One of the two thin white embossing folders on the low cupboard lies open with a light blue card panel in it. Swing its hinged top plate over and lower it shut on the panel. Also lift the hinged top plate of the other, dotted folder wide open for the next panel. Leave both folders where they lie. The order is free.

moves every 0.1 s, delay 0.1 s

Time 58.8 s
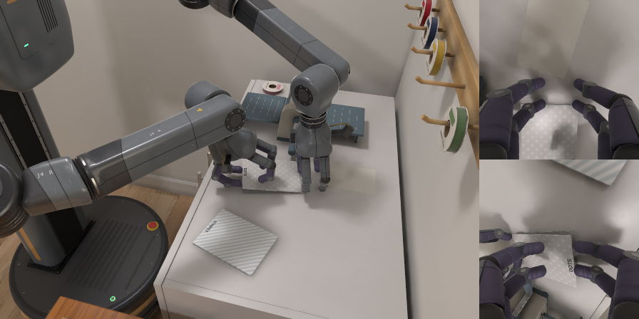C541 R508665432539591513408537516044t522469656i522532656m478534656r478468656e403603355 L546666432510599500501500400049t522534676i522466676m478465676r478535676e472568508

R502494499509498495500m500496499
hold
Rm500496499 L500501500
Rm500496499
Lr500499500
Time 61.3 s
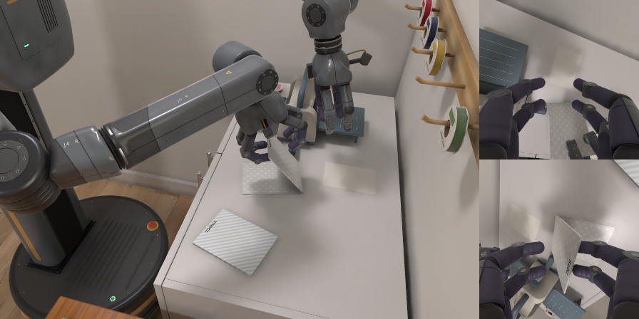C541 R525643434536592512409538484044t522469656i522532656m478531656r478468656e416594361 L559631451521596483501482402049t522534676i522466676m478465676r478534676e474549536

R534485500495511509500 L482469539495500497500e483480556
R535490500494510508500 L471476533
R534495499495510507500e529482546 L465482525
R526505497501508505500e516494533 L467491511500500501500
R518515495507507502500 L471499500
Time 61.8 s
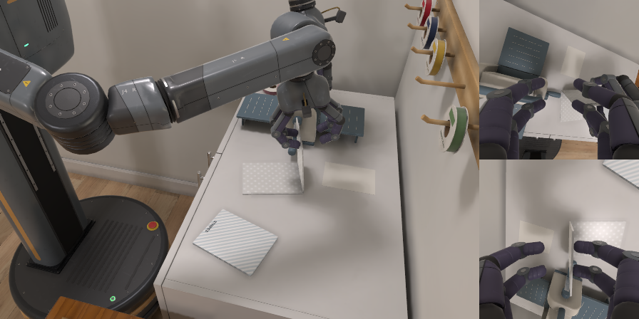C541 R543637434521598499402521501044t522469656i522532656m478531656r478468656e435583383 L546616468525594476500475403049t522534676i522466676m478465676r478534676e465540564

R515520493511506500500 L473504494
R515520494512506499500 L472504492
R516514498513509500500 L465510487
R517507502513512501500 L460517480
R517505503514512501500 L462525474e506496486
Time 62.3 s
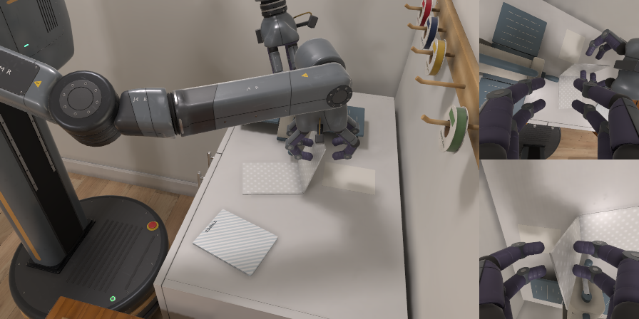C541 R551646433519597517403516519044t522469656i522532656m478531656r478468656e437585390 L529620464525594476501476403049t522534676i522466676m478465676r478534676e462538570

R516506502514512500500 L469532470
R515506501514513500500 L479538468
R515506501514513500500 L488542468
R515506502514513500500 L499544470
R514507501514513500500 L506545473
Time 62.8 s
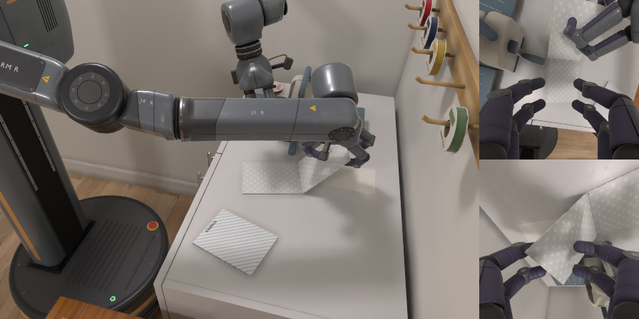C541 R560649435524590537411505545044t522469656i522532656m478531656r478468656e439585397 L517640447524594477501476403049t522534676i522466676m478465676r478534676e467540559

R513507501514512499500 L508547477
R512507500513513499500 L507547480e510521469
R511507500512513498500 L504536489
R510506500512512498500 L502521497
R509507499512512499500 L501509501
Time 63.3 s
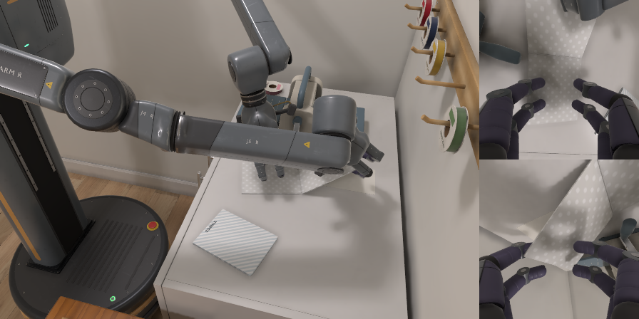C541 R567652435535578551424492564044t522469656i522532656m478531656r478468656e439587400 L520662437524594477501476403049t522534676i522466676m478465676r478534676e474551542

R509506500511512499500
R508508500509511499500 Lm500499501
R508507499509510499500
R507508498509510499500
R506507499508510500500
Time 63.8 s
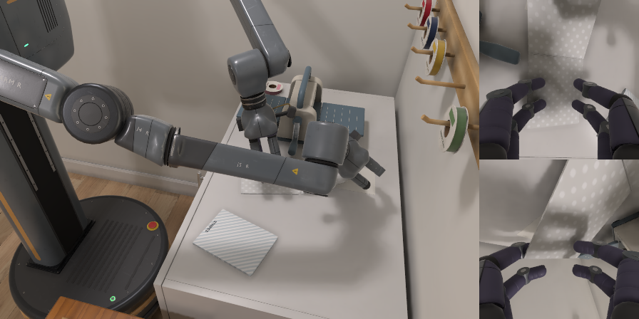C541 R572656435547568557438479576044t522469656i522532656m478531656r478468656e436593400 L520663437524594477501476403049t522534676i522466676m478466675r478534676e474552542

R505508499507509500500 Lm500498501
R506506499507508500500
R505507499506508501500
R505506500505508501500 Lm500497502
R504507499505508501500
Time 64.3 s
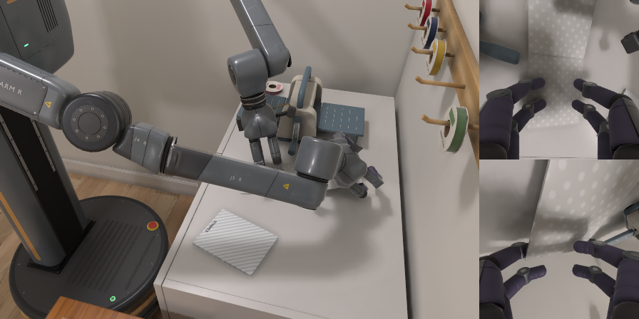C541 R575659435556561556452469582044t522469656i522532656m478531656r478468656e435598400 L520663437524594477501476403049t522534676i522466676m478467675r478534676e474552542

R504506499504508500500
R504506499503509500500
R504505498502509500500 Lm500496501
R503504492501505500500
R502501485
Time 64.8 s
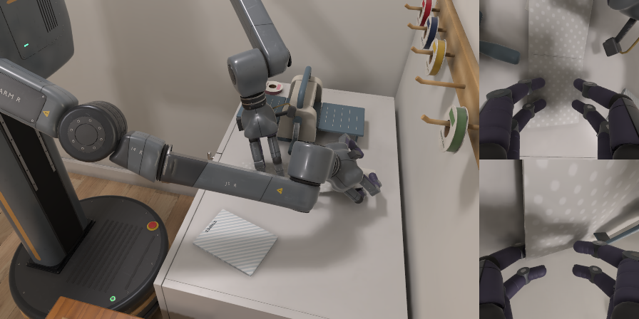C541 R577662434564558551465463586044t522469656i522532656m478531656r478468656e432603400 L520663437524594477501476403049t522534676i522466676m478466676r478534676e474552542

R501500484
R500500485 Lm500495501
R500499486
R500499488
R500499493
